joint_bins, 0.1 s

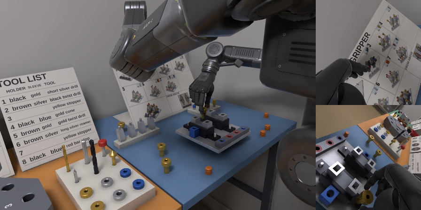R joints 48 19 -49 70 81 -87 -78, 460 -65 92, 0 1 -100, -38 93 1, 19, tips 11 24 124, 20 69 125, 6 45 70, -10 42 62, -22 40 56. L joints 63 8 -35 60 36 -76 2, 659 83 252, 0 0 -100, -91 42 0, 96, tips 15 12 123, 21 -106 124, 4 -106 125, -13 -107 122, -28 -104 102. Torso joints 396. Base. Camera -187 456 425, 84 -42 -36, -46 -88 -4

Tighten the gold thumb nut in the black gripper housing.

128 128 128 128 128 128 128 21 126 130 128 129 126 128 128 128 128 128 128 128 128 128 128 128 128 128 128 128 128 128 255 128 128 128 128 128 128 128 128 128 128 128 128 128 128 128 128 128 128 128
